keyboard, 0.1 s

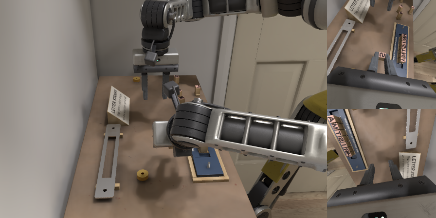R -14 367 688, 0 100 0, -99 0 -13, 40. L 34 401 537, -9 68 73, 99 0 12, 17. Base. Camera 468, 1 51 86, 100 -2 0

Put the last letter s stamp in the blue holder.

L> d20 r2 x3
